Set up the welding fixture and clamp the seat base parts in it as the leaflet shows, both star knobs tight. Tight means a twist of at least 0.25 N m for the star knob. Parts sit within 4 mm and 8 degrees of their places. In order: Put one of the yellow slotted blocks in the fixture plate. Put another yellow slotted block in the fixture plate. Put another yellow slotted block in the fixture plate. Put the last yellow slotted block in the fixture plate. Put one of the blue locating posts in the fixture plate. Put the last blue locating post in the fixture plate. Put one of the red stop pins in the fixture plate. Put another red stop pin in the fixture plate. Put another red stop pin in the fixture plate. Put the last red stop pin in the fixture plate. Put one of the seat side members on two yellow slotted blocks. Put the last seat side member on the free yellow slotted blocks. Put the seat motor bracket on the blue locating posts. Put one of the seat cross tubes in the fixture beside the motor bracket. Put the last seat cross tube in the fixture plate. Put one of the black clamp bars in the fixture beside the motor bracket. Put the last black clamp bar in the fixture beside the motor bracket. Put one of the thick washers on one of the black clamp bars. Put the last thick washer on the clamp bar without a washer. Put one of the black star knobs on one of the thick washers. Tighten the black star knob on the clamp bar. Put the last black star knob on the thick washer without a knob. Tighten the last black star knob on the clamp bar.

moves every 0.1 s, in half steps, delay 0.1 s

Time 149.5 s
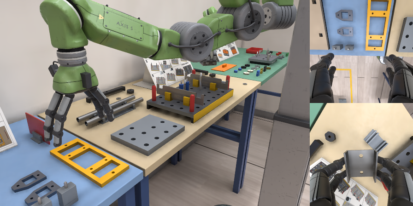C522 R571581604501600500511500401067t518459647i518541647m482541647r482459647e597527532 L450568378500600500563500577126t518574647i518426647m482426647r482574647e517525411

R415488449501470503500
R422488439499470502500
R432488428499470502500
R442488419500470500500
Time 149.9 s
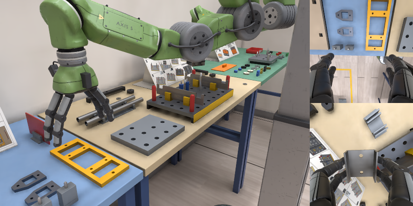C522 R552579593500600500534500406067t518459647i518541647m482541647r482459647e592526528 L450568378500600500563500577126t518574647i518426647m482426647r482574647e517525411

R451490413500472500500
R461490410499472502500
R470490405499474502500
R475490403497474501500
